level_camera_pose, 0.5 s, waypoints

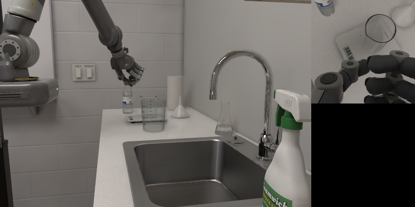R -129 100 1323, 25 80 55, 94 -7 -33, 0, tips 0 0 176, 30 14 132, 0 14 133, -30 14 132. Camera 1229, 0 16 99, 100 0 0
R468525581525580555594493467000t500500500i500500500m500500500r500500500

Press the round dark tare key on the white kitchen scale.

R464549579517587547594500466000t500500501
